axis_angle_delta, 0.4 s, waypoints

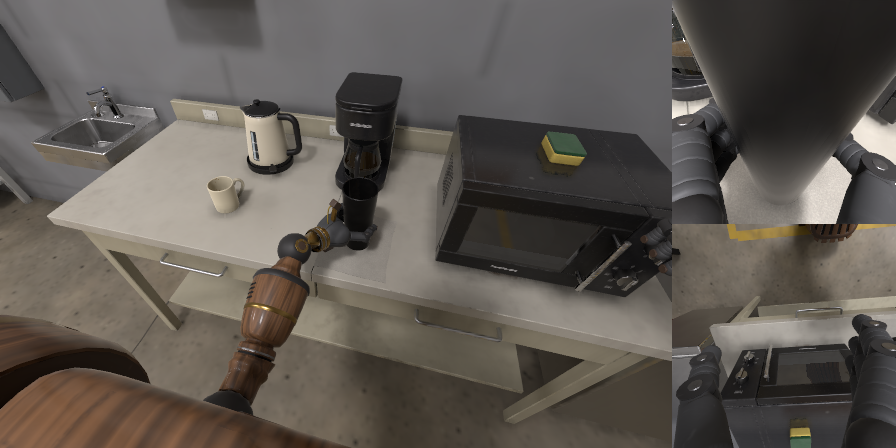R 435 -370 400, 0 0 -100, 0 100 0, 126, tips 0 -75 145, 23 74 147, 0 74 147, -23 74 147. L 711 99 84, 82 -51 -25, -53 -85 0, 67, tips 0 44 144, 23 -39 146, 0 -40 146, -23 -41 146. Camera 129 20 663, 68 17 -71, 25 -97 0

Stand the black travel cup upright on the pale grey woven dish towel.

right position: 0.0 0.0 0.0
left position: 0.0 0.0 0.0; rotation: -0.98 0.12 0.16 0.1; gripper: 7.4; thumb: 0.0 0.4 0.0; index: 0.0 -0.4 0.0; middle: 0.0 -0.4 0.0; ring: 0.0 -0.4 0.0
